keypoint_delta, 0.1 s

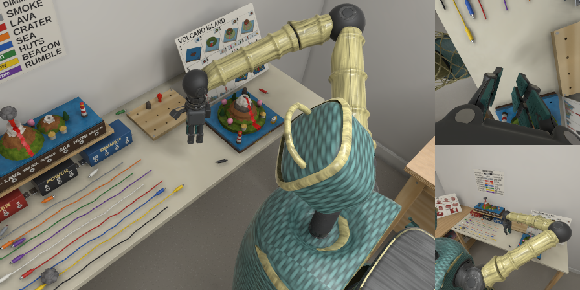R -10 1075 963, 0 100 1, -13 -1 99, 30. Base. Camera 1204, 5 76 65, 100 -6 0

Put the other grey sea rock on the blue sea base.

R501500501499500499499500499 B500500521
